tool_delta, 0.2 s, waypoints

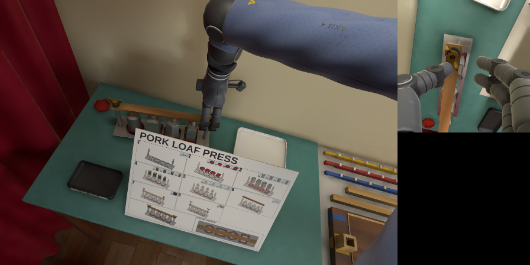R 106 613 465, 0 100 0, 3 0 -100, 36, tips 0 -29 176, 15 29 178, -15 29 178. Base. Camera 1608, 11 83 55, 99 -13 0

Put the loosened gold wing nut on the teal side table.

R512486504500500471495t500500500i500498500m500498500 B500500500
